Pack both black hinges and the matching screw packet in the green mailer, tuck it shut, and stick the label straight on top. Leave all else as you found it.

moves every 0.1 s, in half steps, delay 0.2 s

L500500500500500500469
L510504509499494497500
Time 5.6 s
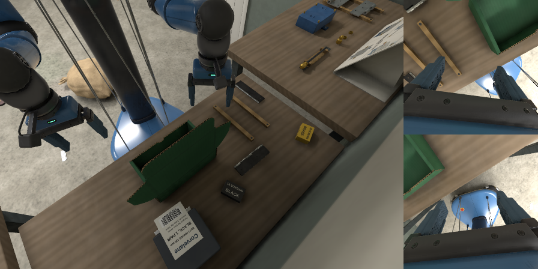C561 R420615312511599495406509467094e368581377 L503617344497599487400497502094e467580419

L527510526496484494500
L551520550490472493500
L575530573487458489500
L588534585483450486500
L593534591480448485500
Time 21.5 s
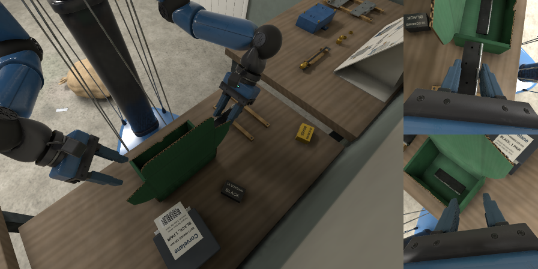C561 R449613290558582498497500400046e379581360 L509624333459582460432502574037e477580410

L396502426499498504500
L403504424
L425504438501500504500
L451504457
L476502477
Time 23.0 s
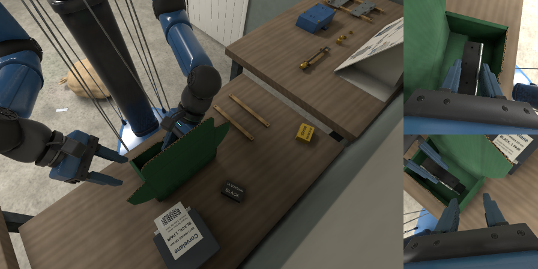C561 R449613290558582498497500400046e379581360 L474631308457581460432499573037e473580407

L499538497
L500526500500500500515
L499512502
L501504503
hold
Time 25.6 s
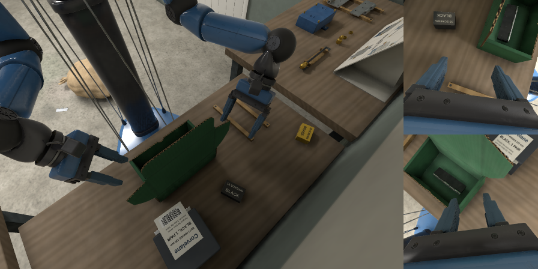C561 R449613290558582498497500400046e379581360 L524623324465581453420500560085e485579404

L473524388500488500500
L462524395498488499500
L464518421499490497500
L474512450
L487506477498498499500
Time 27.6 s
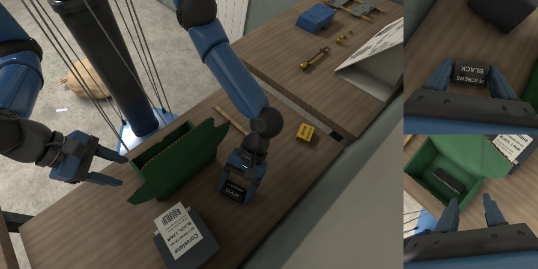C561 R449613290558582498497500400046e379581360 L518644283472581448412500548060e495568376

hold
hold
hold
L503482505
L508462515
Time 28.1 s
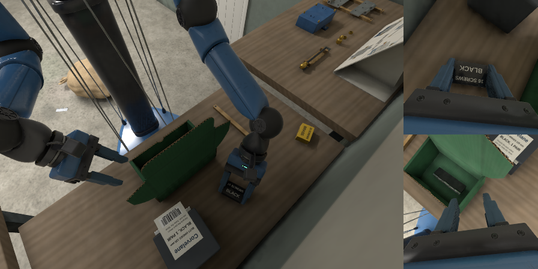C561 R449613290558582498497500400046e379581360 L518644283472581448412500548059e495567376

L524450542502504501500
L540450572501508503500
L541464600499512502500
L534478616501514503500
L505480621501514503500
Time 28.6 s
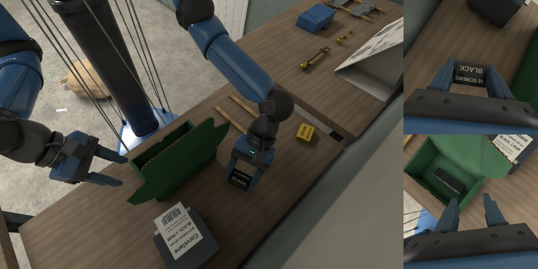C561 R449613289558582498497500400046e379581360 L523634291470581450413499550059e494572384

L476478620502514501500
L443474610502512501500
L421472594501512503500
L403472559499512502500
L393476518499512502500
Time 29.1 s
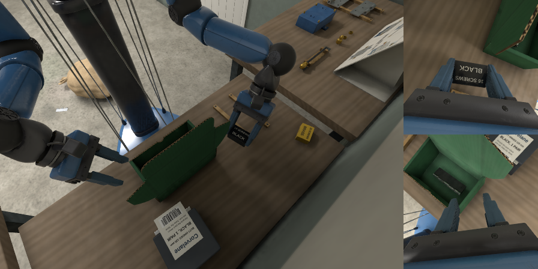C561 R450613290558582498497500400046e379581360 L521628323464581454420499560059e483579404

L390482477499512502500
L391488446497514501500
L395496428498512499500
L404502425498510499500
L427502441498508499500
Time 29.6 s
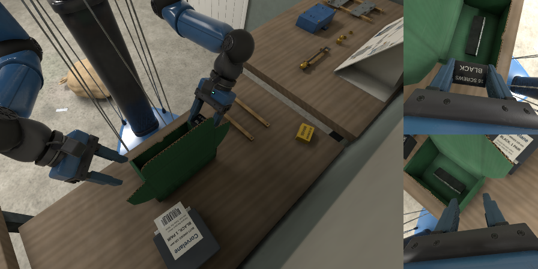C561 R449613290558582498497500400046e379581360 L493622325459581458427499569059e471581415

L450504461500506500500
L475502479
hold
hold
hold
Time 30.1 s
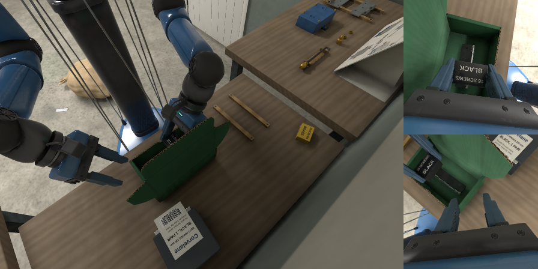C561 R449613290558582498497500400046e379581360 L476623311457581461432499573059e473581409

L496508492
L492522487
L489540482
L490554480
L492556485
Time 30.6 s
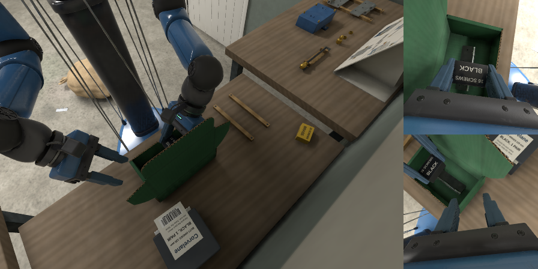C561 R449613290558582498497500400046e379581360 L475625309457581461432499573059e473580408

L496548492
L498536499
L499524502498500499515
hold
L501506503
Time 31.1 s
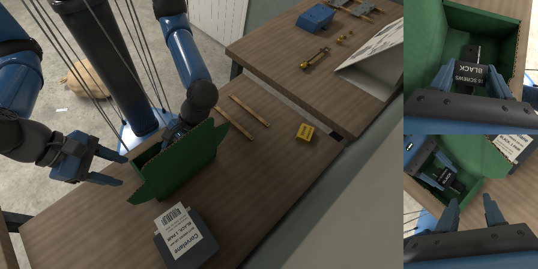C561 R449613290558582498497500400046e379581360 L473639306457581461432499573059e474580404

hold
hold
hold
hold
hold
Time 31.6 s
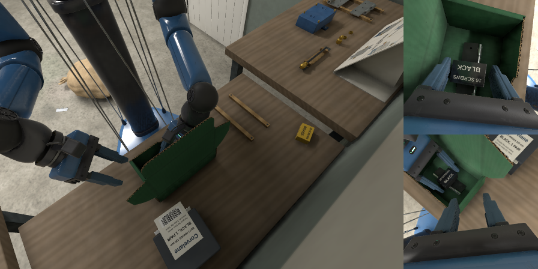C561 R449613290558582498497500400046e379581360 L473641306457581460432500573074e474580405

hold
R500500479499504496500 L500480500500500500472
R501500452499508491500 L503458503500498500500
R500498416496514486500 L512432514501494498500
R502498391494518481500 L523410526501492498500
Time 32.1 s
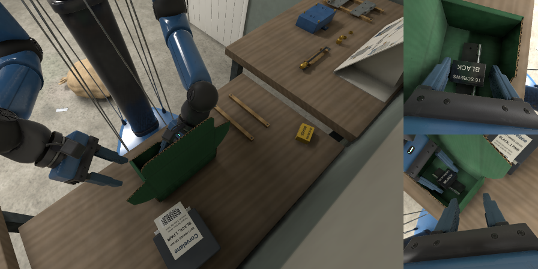C561 R449613288559581497496500400046e379581359 L473639306457581460432500573074e474580405

R511498394495518477500 L538410544499486497500
R524496413497518478500 L552424561497478495500
R537496445497514482500 L565444573497472495500
R540496475498510487500 L576460577497466497500
R527496494501506492500 L587480568494458498500
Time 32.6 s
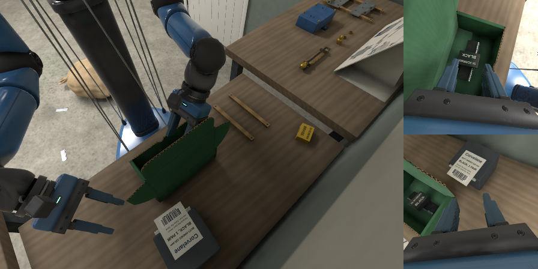C561 R453613263571569485481499402046e385581346 L482617316465582454424503564046e470581415

L598498548493454502500
R500500500 L610506517490450505500
L616506485486448506500
L612504458479448506500
L598502445477452507500
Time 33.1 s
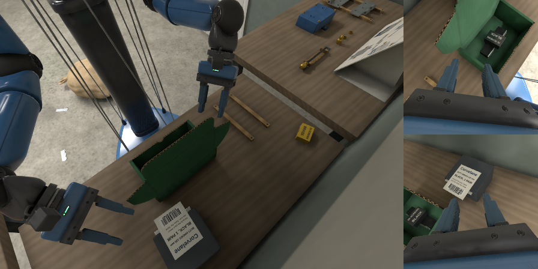C561 R458612260574564482476501403046e386580344 L507612331485578439405505529046e462580425

L563498453479462508500
L527498469484476505500
L507498485491488501500
hold
hold
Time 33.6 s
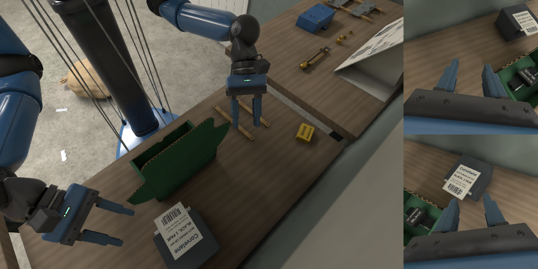C561 R458613259574564482476501403046e386580344 L527613320506565424400500492046e466581420

hold
R503500505 L494500500
R502500513 L487500500
R498498518 L482500503
R493498521 L479500508
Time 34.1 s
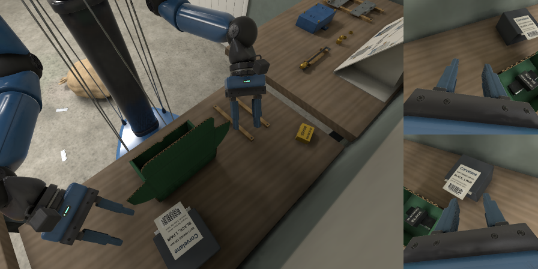C561 R458613260574564482476501403046e386580345 L527613319508564424401500490046e466581421

R491500522 L479500512
R489500522 L481498515
R490500524 L479498514
R491500527500498500500 L475500513
R496500530499496497500 L472498508497504501500
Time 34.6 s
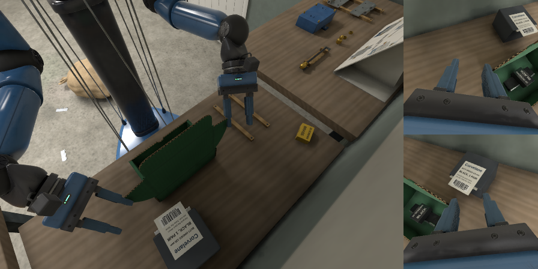C561 R456612265574564482476500403045e384581350 L522613322508564424401501490045e462580424

R502500532500492494500 L470500503495510503500
R507502530501482492500 L470500495491518501500
R512504523499474489500 L474502489491526501500
R517504518500466487500 L477504486489534503500
R519504519500460487500 L477502486484538503500
